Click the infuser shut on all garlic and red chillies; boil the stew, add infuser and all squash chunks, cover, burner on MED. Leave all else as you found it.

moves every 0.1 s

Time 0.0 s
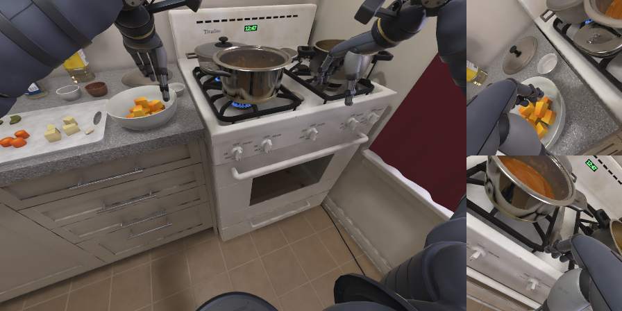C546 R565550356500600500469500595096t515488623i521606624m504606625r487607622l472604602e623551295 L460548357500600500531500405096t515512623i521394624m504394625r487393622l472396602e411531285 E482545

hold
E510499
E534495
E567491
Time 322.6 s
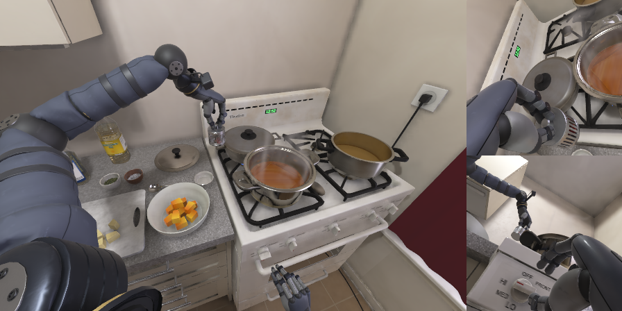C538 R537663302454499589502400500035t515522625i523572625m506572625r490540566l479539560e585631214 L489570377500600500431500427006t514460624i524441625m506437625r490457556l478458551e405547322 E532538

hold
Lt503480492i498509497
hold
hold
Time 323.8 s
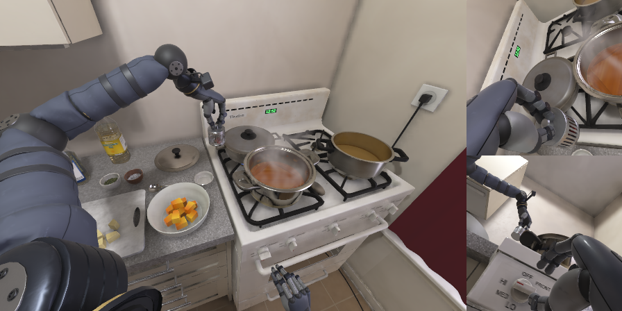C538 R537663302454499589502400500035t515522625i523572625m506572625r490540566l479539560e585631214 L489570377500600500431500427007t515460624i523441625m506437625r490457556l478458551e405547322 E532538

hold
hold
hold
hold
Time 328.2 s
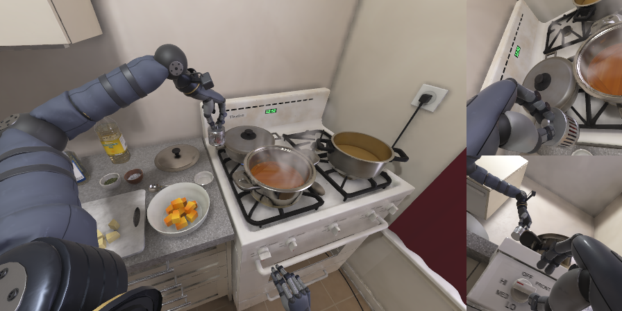C538 R537663302454499589502400500035t515522625i523572625m506572625r490540566l479539560e585631214 L489570377500600500431500427007t515460624i523441625m506437625r490457556l478458551e405547322 E532538

hold
hold
hold
hold
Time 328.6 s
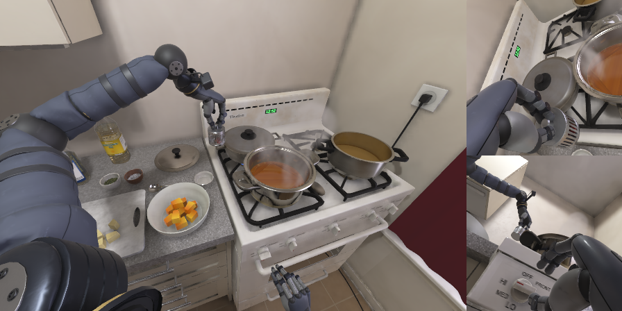C538 R537663302454499589502400500035t515522625i523572625m506572625r490540566l479539560e585631214 L489570377500600500431500427007t515460624i523441625m506437625r490457556l478458551e405547322 E532538

hold
hold
hold
hold
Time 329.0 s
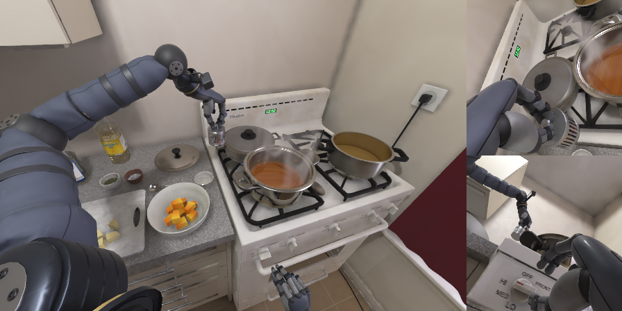C538 R537663302454499589502400500035t515522625i523572625m506572625r490540566l479539560e585631214 L489570377500600500431500427007t515460624i523441625m506437625r490457556l478458551e405547322 E532538

hold
hold
hold
hold
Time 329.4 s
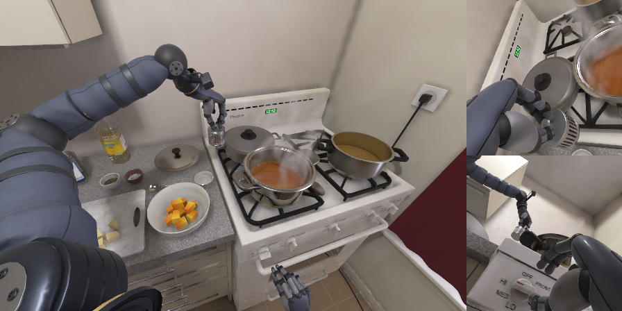C538 R537663302454499589502400500035t515522625i523572625m506572625r490540566l479539560e585631214 L489570377500600500431500427007t515460624i523441625m506437625r490457556l478458551e405547322 E532538

hold
hold
hold
hold
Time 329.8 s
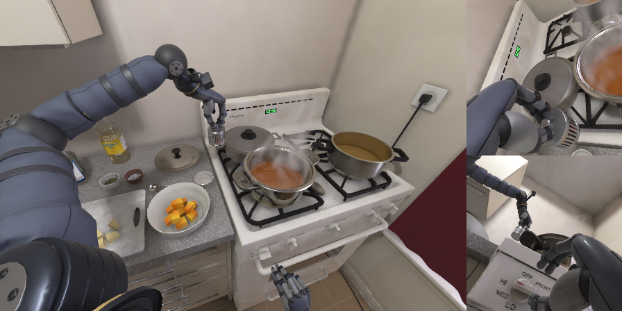C538 R537663302454499589502400500035t515522625i523572625m506572625r490540566l479539560e585631214 L489570377500600500431500427007t515460624i523441625m506437625r490457556l478458551e405547322 E532538

hold
hold
hold
hold
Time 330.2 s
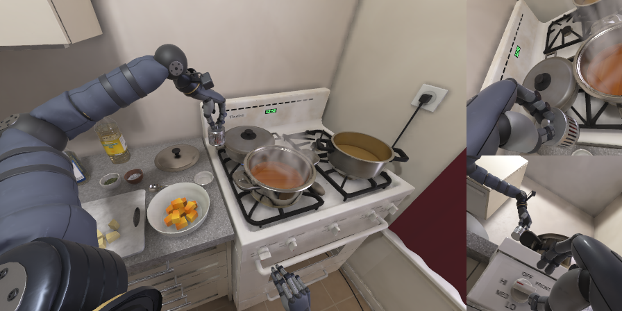C538 R537663302454499589502400500035t515522625i523572625m506572625r490540566l479539560e585631214 L489570377500600500431500427007t515460624i523441625m506437625r490457556l478458551e405547322 E532538

hold
hold
hold
hold
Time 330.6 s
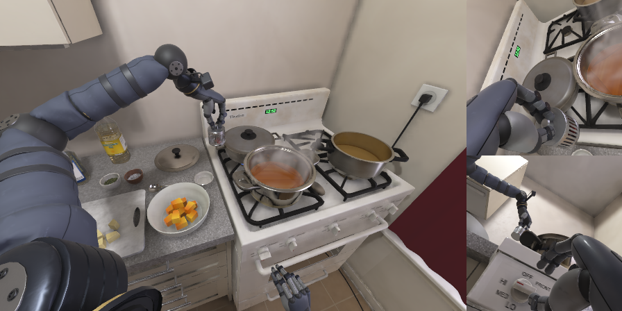C538 R537663302454499589502400500035t515522625i523572625m506572625r490540566l479539560e585631214 L489570377500600500431500427007t515460624i523441625m506437625r490457556l478458551e405547322 E532538

hold
hold
hold
hold
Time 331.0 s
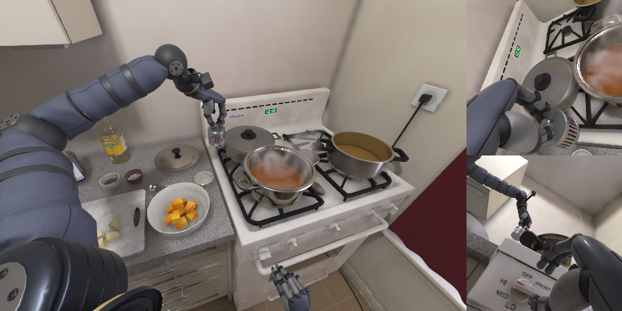C538 R537663302454499589502400500035t515522625i523572625m506572625r490540566l479539560e585631214 L489570377500600500431500427007t515460624i523441625m506437625r490457556l478458551e405547322 E532538

Lt503481492m500511495
hold
hold
hold
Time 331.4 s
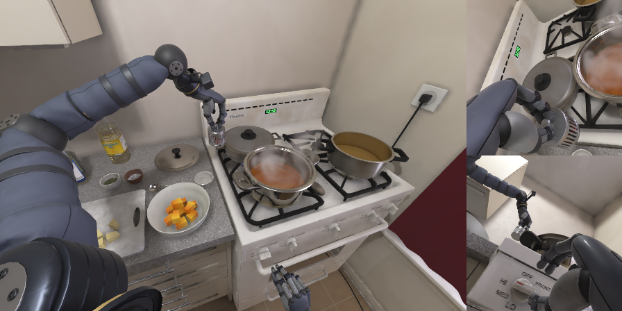C538 R537663302454499589502400500035t515522625i523572625m506572625r490540566l479539560e585631214 L489570377500600500431500427007t515460624i523441625m507437625r490457556l478458551e405547322 E532538

hold
hold
hold
hold
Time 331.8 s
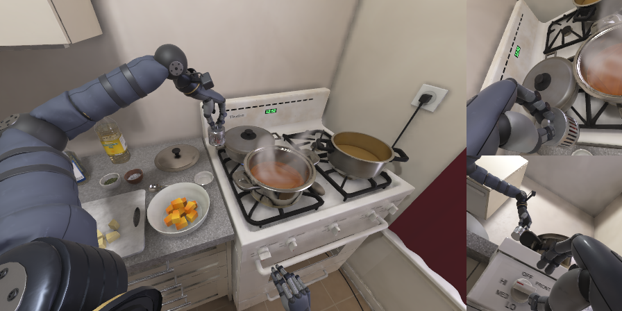C538 R537663302454499589502400500035t515522625i523572625m506572625r490540566l479539560e585631214 L489570377500600500431500427007t515460624i523441625m507437625r490457556l478458551e405547322 E532538

hold
hold
hold
hold
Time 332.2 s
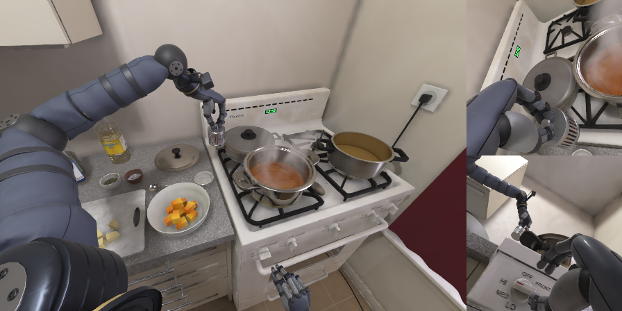C538 R537663302454499589502400500035t515522625i523572625m506572625r490540566l479539560e585631214 L489570377500600500431500427007t515460624i523441625m507437625r490457556l478458551e405547322 E532538

hold
hold
hold
hold
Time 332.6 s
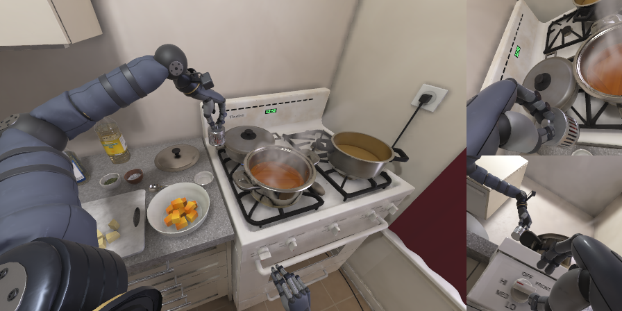C538 R537663302454499589502400500035t515522625i523572625m506572625r490540566l479539560e585631214 L489570377500600500431500427007t515460624i523441625m507437625r490457556l478458551e405547322 E532538

hold
hold
hold
hold
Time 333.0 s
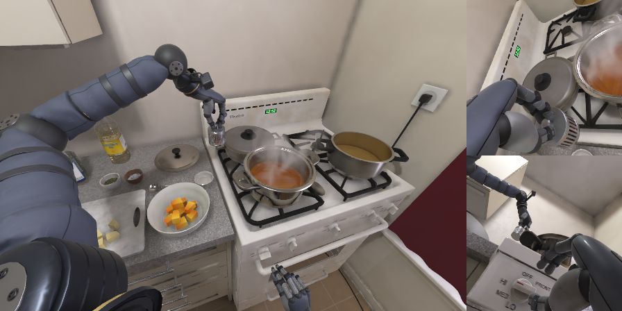C538 R537663302454499589502400500035t515522625i523572625m506572625r490540566l479539560e585631214 L489570377500600500431500427007t515460624i523441625m507437625r490457556l478458551e405547322 E532538

hold
hold
hold
hold
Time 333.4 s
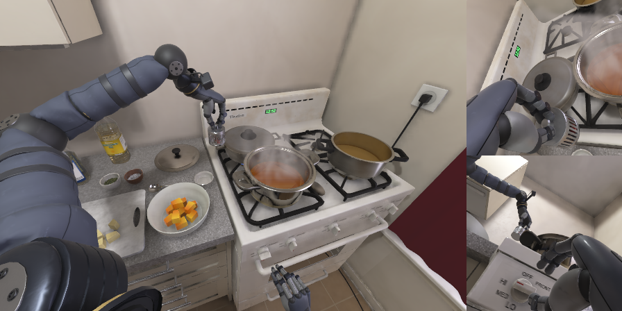C538 R537663302454499589502400500035t515522625i523572625m506572625r490540566l479539560e585631214 L489570377500600500431500427007t515460624i523441625m507437625r490457556l478458551e405547322 E532538

hold
hold
hold
hold
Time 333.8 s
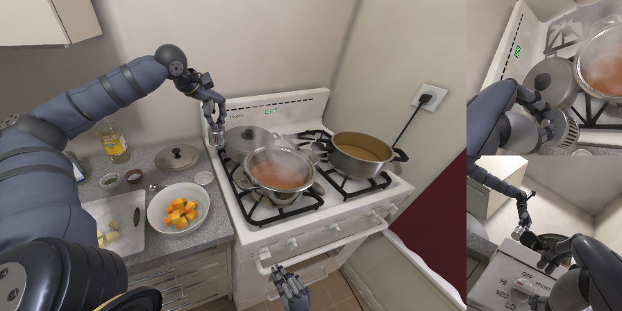C538 R537663302454499589502400500035t515522625i523572625m506572625r490540566l479539560e585631214 L489570377500600500431500427007t515460624i523441625m507437625r490457556l478458551e405547322 E532538

hold
hold
hold
hold
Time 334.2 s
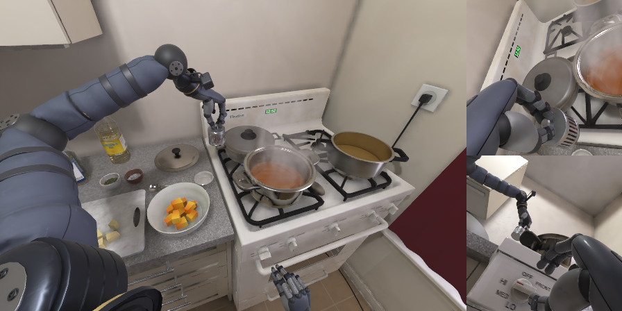C538 R537663302454499589502400500035t515522625i523572625m506572625r490540566l479539560e585631214 L489570377500600500431500427007t515460624i523441625m507437625r490457556l478458551e405547322 E532538

hold
hold
hold
hold
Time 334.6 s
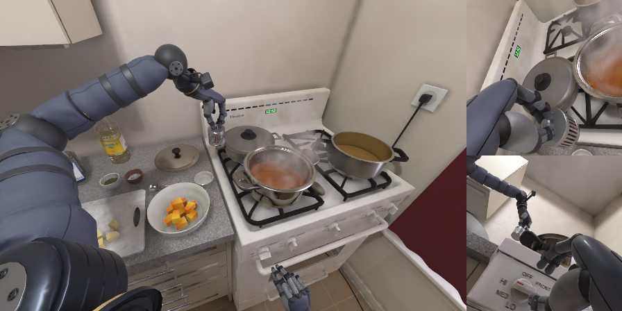C538 R537663302454499589502400500035t515522625i523572625m506572625r490540566l479539560e585631214 L489570377500600500431500427007t515460624i523441625m507437625r490457556l478458551e405547322 E532538

hold
hold
hold
hold
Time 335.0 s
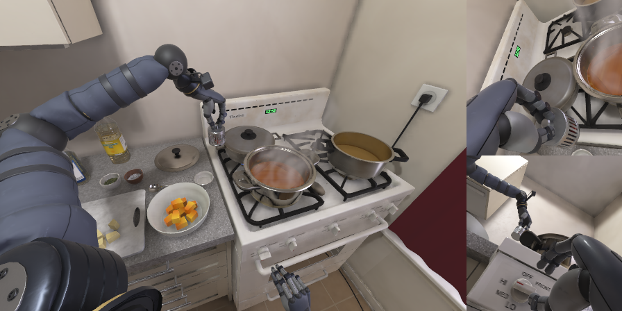C538 R537663302454499589502400500035t515522625i523572625m506572625r490540566l479539560e585631214 L489570377500600500431500427007t515460624i523441625m507437625r490457556l478458551e405547322 E532538

hold
hold
hold
hold
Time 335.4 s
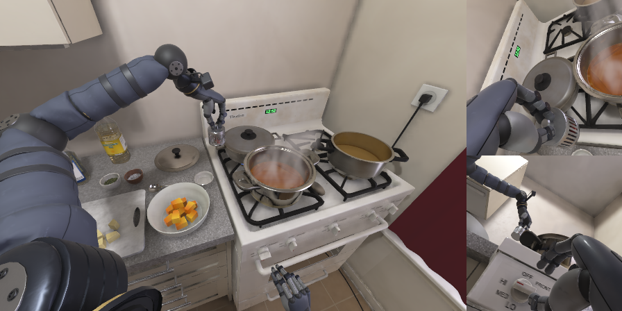C538 R537663302454499589502400500035t515522625i523572625m506572625r490540566l479539560e585631214 L489570377500600500431500427007t515460624i523441625m507437625r490457556l478458551e405547322 E532538

hold
hold
hold
hold
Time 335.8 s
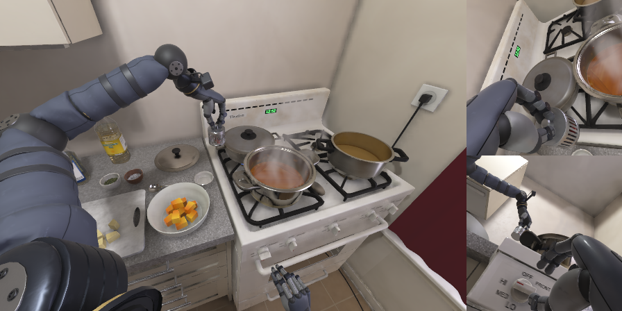C538 R537663302454499589502400500035t515522625i523572625m506572625r490540566l479539560e585631214 L489570377500600500431500427007t515460624i523441625m507437625r490457556l478458551e405547322 E532538

hold
hold
hold
hold
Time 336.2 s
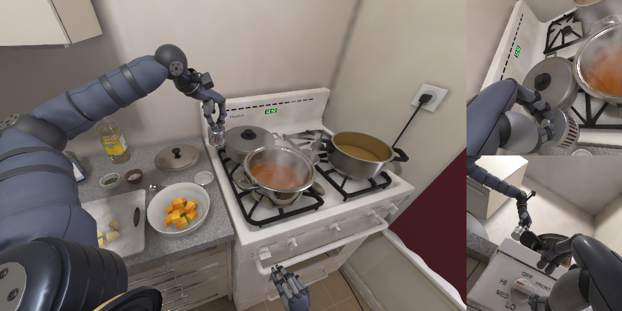C538 R537663302454499589502400500035t515522625i523572625m506572625r490540566l479539560e585631214 L489570377500600500431500427007t515460624i523441625m507437625r490457556l478458551e405547322 E532538

hold
hold
hold
hold
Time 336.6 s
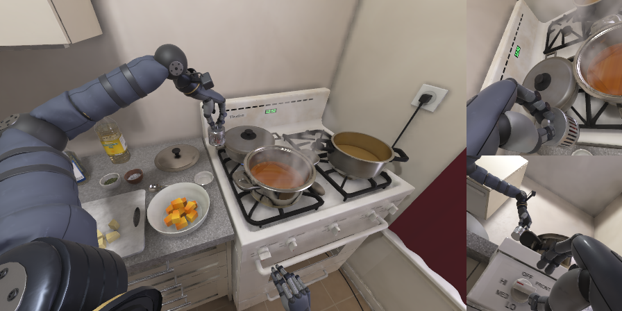C538 R537663302454499589502400500035t515522625i523572625m506572625r490540566l479539560e585631214 L489570377500600500431500427007t515460624i523441625m507437625r490457556l478458551e405547322 E532538

hold
hold
hold
hold
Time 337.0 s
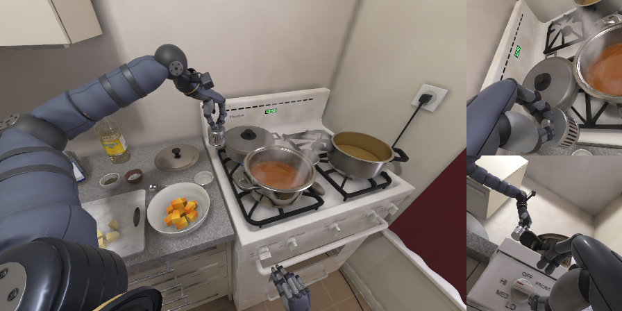C538 R537663302454499589502400500035t515522625i523572625m506572625r490540566l479539560e585631214 L489570377500600500431500427007t515460624i523441625m507437625r490457556l478458551e405547322 E532538

hold
hold
hold
hold
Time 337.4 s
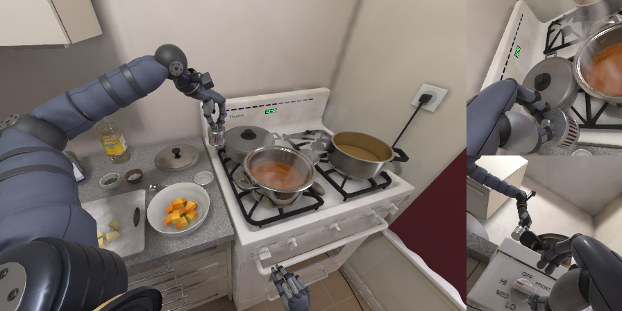C538 R537663302454499589502400500035t515522625i523572625m506572625r490540566l479539560e585631214 L489570377500600500431500427007t515460624i523441625m507437625r490457556l478458551e405547322 E532538

hold
hold
hold
hold
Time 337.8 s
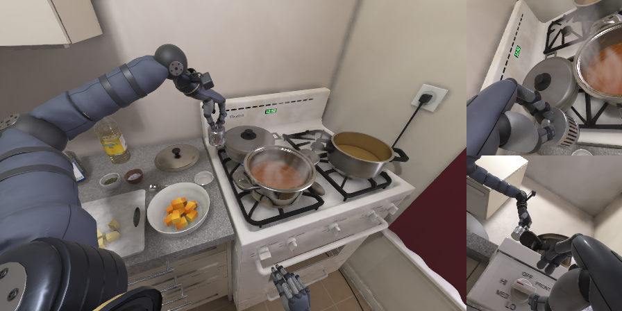C538 R537663302454499589502400500035t515522625i523572625m506572625r490540566l479539560e585631214 L489570377500600500431500427007t515460624i523441625m507437625r490457556l478458551e405547322 E532538

hold
hold
hold
hold
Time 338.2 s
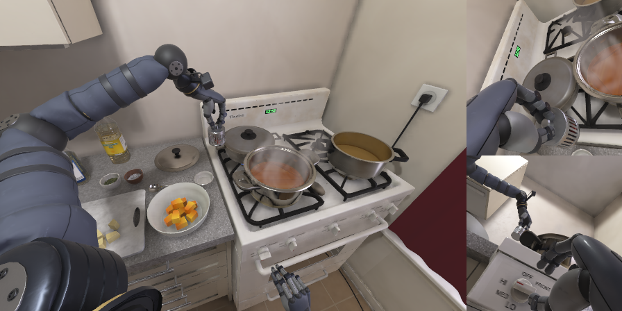C538 R537663302454499589502400500035t515522625i523572625m506572625r490540566l479539560e585631214 L489570377500600500431500427007t515460624i523441625m507437625r490457556l478458551e405547322 E532538

hold
hold
hold
hold
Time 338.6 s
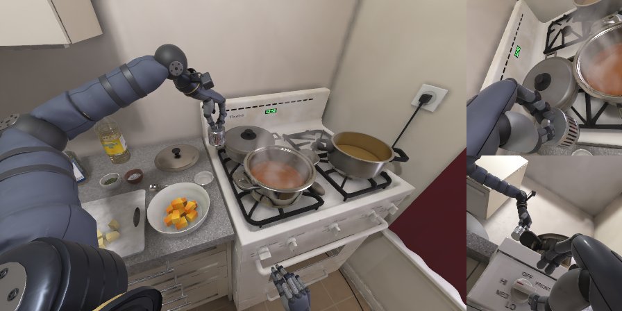C538 R537663302454499589502400500035t515522625i523572625m506572625r490540566l479539560e585631214 L489570377500600500431500427007t515460624i523441625m507437625r490457556l478458551e405547322 E532538

hold
hold
hold
hold
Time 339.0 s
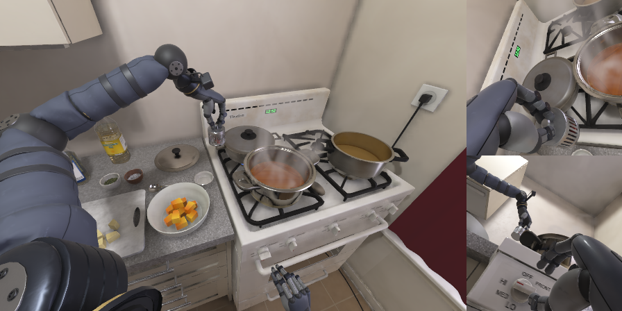C538 R537663302454499589502400500035t515522625i523572625m506572625r490540566l479539560e585631214 L489570377500600500431500427007t515460624i523441625m507437625r490457556l478458551e405547322 E532538

hold
hold
hold
hold
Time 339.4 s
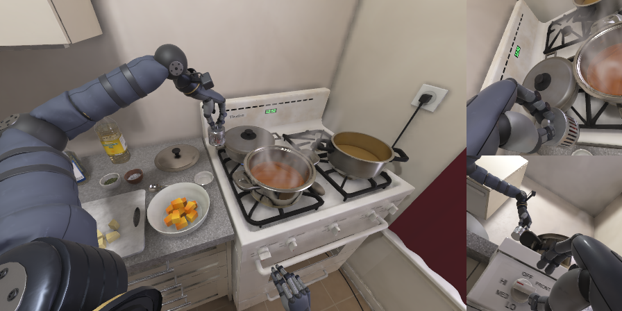C538 R537663302454499589502400500035t515522625i523572625m506572625r490540566l479539560e585631214 L489570377500600500431500427007t515460624i523441625m507437625r490457556l478458551e405547322 E532538

hold
hold
hold
hold
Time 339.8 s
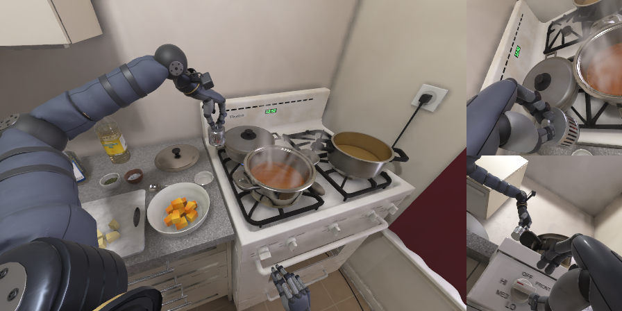C538 R537663302454499589502400500035t515522625i523572625m506572625r490540566l479539560e585631214 L489570377500600500431500427007t515460624i523441625m507437625r490457556l478458551e405547322 E532538

hold
hold
hold
hold
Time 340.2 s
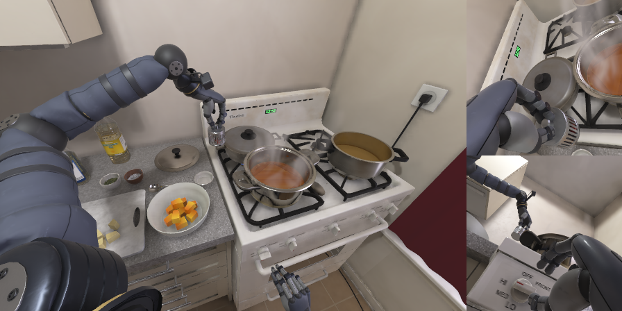C538 R537663302454499589502400500035t515522625i523572625m506572625r490540566l479539560e585631214 L489570377500600500431500427007t515460624i523441625m507437625r490457556l478458551e405547322 E532538

hold
hold
hold
hold
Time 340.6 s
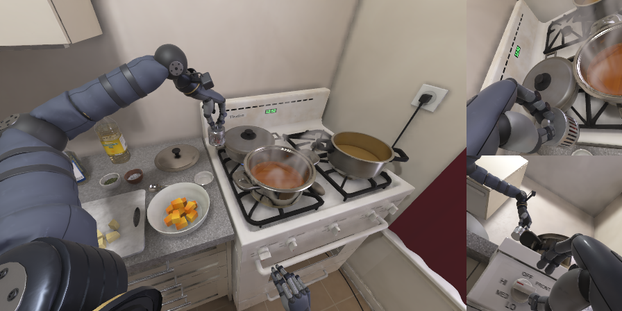C538 R537663302454499589502400500035t515522625i523572625m506572625r490540566l479539560e585631214 L489570377500600500431500427007t515460624i523441625m507437625r490457556l478458551e405547322 E532538

hold
hold
hold
hold
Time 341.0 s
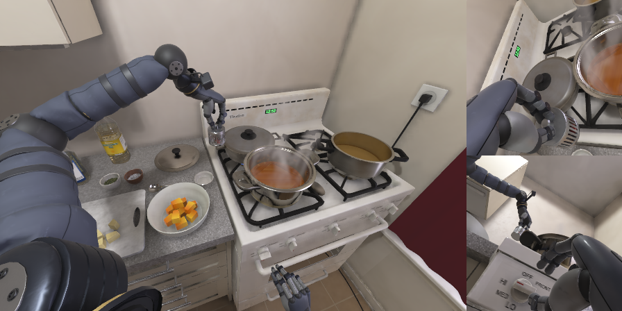C538 R537663302454499589502400500035t515522625i523572625m506572625r490540566l479539560e585631214 L489570377500600500431500427007t515460624i523441625m507437625r490457556l478458551e405547322 E532538

hold
hold
hold
hold
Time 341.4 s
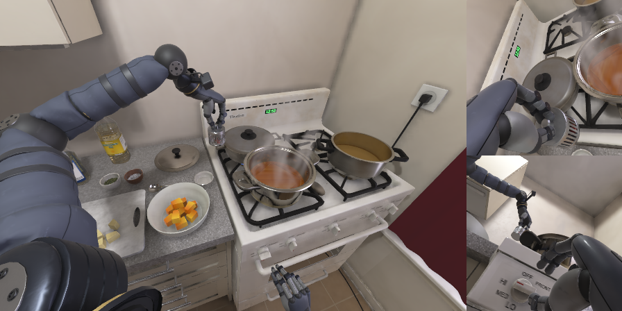C538 R537663302454499589502400500035t515522625i523572625m506572625r490540566l479539560e585631214 L489570377500600500431500427007t515460624i523441625m507437625r490457556l478458551e405547322 E532538

hold
hold
hold
hold
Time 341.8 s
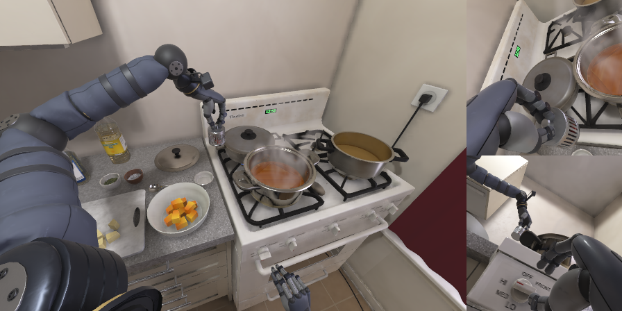C538 R537663302454499589502400500035t515522625i523572625m506572625r490540566l479539560e585631214 L489570377500600500431500427007t515460624i523441625m507437625r490457556l478458551e405547322 E532538

hold
hold
hold
hold
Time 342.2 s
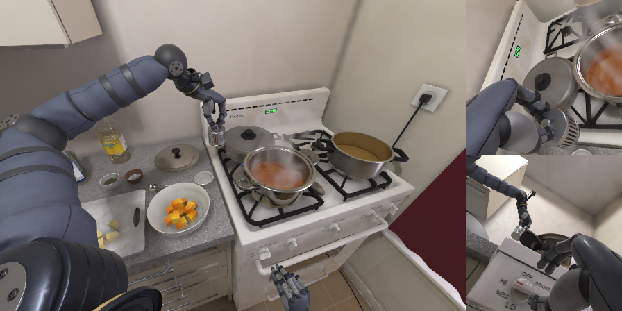C538 R537663302454499589502400500035t515522625i523572625m506572625r490540566l479539560e585631214 L489570377500600500431500427007t515460624i523441625m507437625r490457556l478458551e405547322 E532538

hold
hold
hold
hold
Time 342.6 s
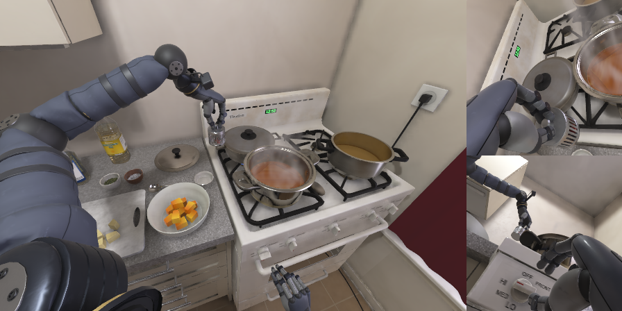C538 R537663302454499589502400500035t515522625i523572625m506572625r490540566l479539560e585631214 L489570377500600500431500427007t515460624i523441625m507437625r490457556l478458551e405547322 E532538

hold
hold
hold
hold
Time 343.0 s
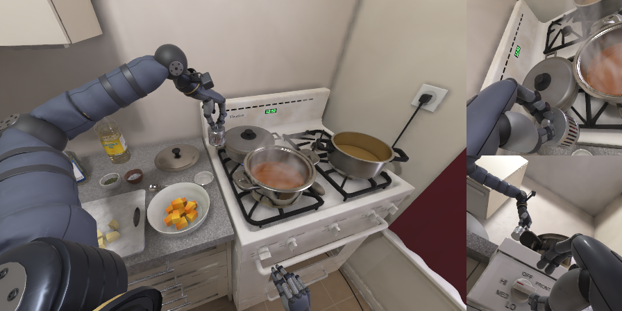C538 R537663302454499589502400500035t515522625i523572625m506572625r490540566l479539560e585631214 L489570377500600500431500427007t515460624i523441625m507437625r490457556l478458551e405547322 E532538

hold
hold
hold
hold
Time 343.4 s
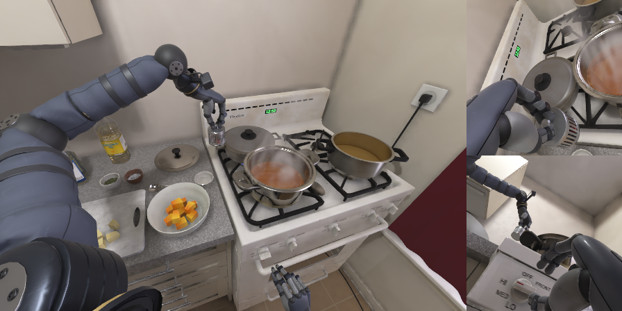C538 R537663302454499589502400500035t515522625i523572625m506572625r490540566l479539560e585631214 L489570377500600500431500427007t515460624i523441625m507437625r490457556l478458551e405547322 E532538

hold
hold
hold
hold
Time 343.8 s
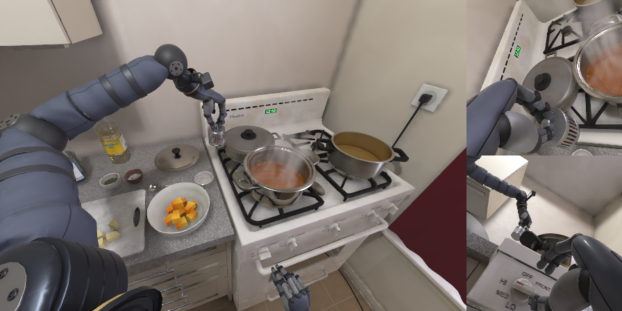C538 R537663302454499589502400500035t515522625i523572625m506572625r490540566l479539560e585631214 L489570377500600500431500427007t515460624i523441625m507437625r490457556l478458551e405547322 E532538

hold
hold
hold
hold
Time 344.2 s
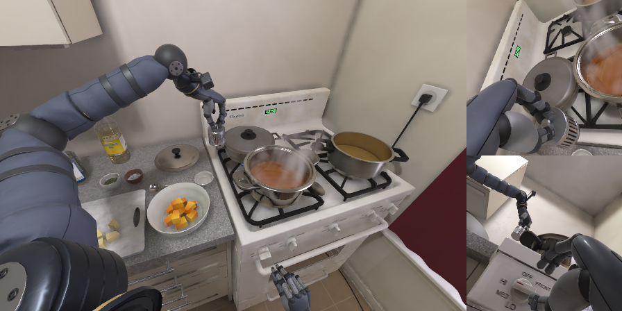C538 R537663302454499589502400500035t515522625i523572625m506572625r490540566l479539560e585631214 L489570377500600500431500427007t515460624i523441625m507437625r490457556l478458551e405547322 E532538

hold
hold
hold
hold
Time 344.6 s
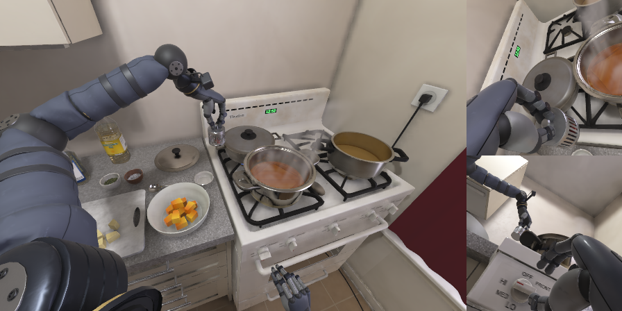C538 R537663302454499589502400500035t515522625i523572625m506572625r490540566l479539560e585631214 L489570377500600500431500427007t515460624i523441625m507437625r490457556l478458551e405547322 E532538

hold
hold
hold
hold
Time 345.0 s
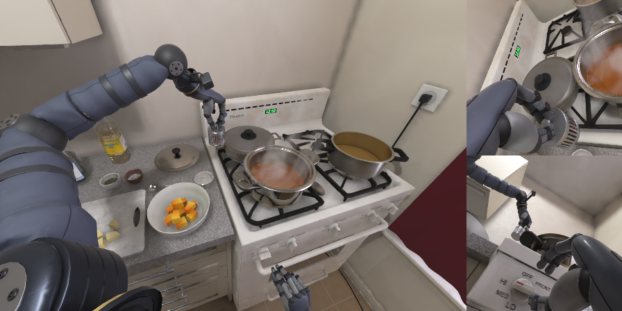C538 R537663302454499589502400500035t515522625i523572625m506572625r490540566l479539560e585631214 L489570377500600500431500427007t515460624i523441625m507437625r490457556l478458551e405547322 E532538

hold
hold
hold
hold
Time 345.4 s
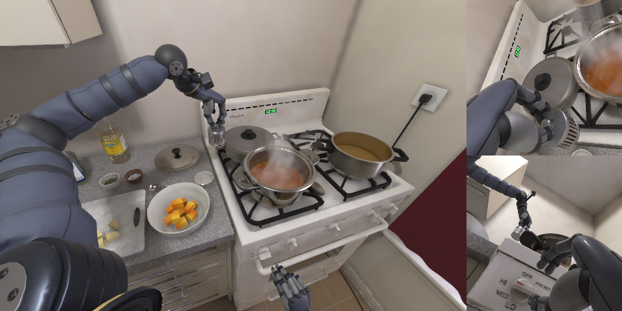C538 R537663302454499589502400500035t515522625i523572625m506572625r490540566l479539560e585631214 L489570377500600500431500427007t515460624i523441625m507437625r490457556l478458551e405547322 E532538

hold
hold
hold
hold
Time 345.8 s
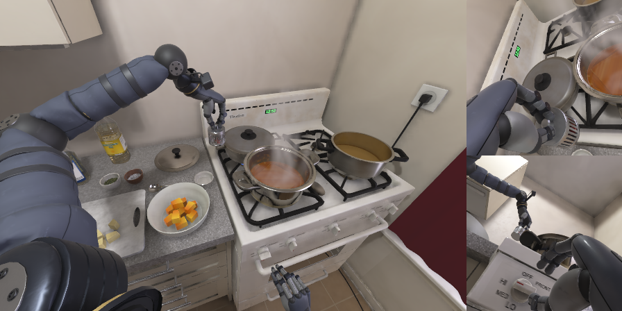C538 R537663302454499589502400500035t515522625i523572625m506572625r490540566l479539560e585631214 L489570377500600500431500427007t515460624i523441625m507437625r490457556l478458551e405547322 E532538

hold
hold
hold
hold
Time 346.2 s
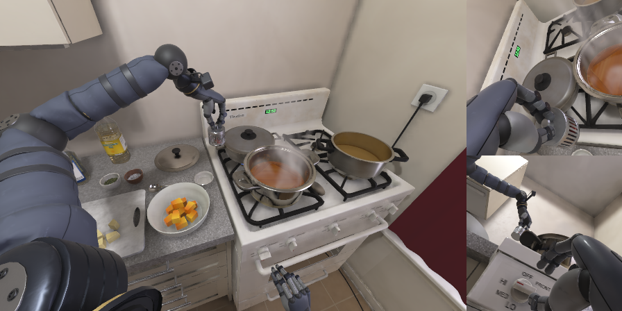C538 R537663302454499589502400500035t515522625i523572625m506572625r490540566l479539560e585631214 L489570377500600500431500427007t515460624i523441625m507437625r490457556l478458551e405547322 E532538

hold
Lt504481493
hold
hold
